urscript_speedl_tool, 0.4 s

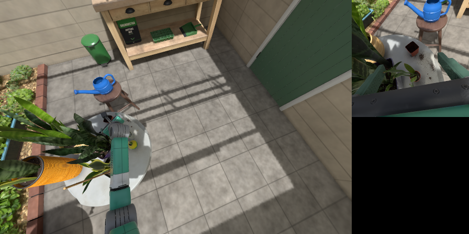R -407 687 233, -63 64 44, 57 0 82, 110. Camera 1522, 0 93 36, 100 0 0

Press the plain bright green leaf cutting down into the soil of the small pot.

speedl(in_tool([0.001, 0.013, -0.002, 0.00, 0.00, 0.00]), a=5)
rq_move(0)
